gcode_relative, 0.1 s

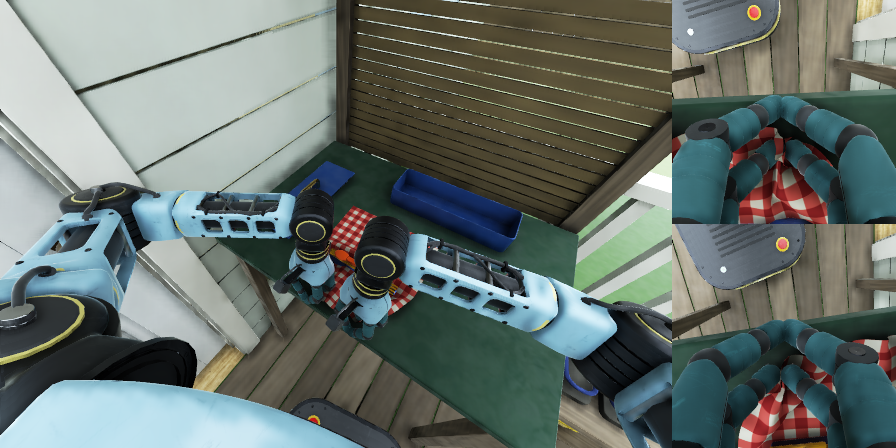R 303 63 857, -15 6 -99, 35 94 0, 0, tips 19 -5 131, 19 5 133, -19 5 132, -19 -10 132. L 336 178 840, -12 3 -99, 26 97 0, 0, tips 19 3 131, 19 -6 133, -19 -8 133, -19 7 133. Base. Head 23 50. Camera 124 31 1365, 59 25 -76, 39 -92 0

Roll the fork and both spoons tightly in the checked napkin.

T1 G91 G1 X3.7 Y-0.9 Z5.5 A0.3 B0.7 C2.2 S0.0
T2 G91 G1 X2.1 Y-0.1 Z6.2 A0.3 B0.7 C0.5 S0.1
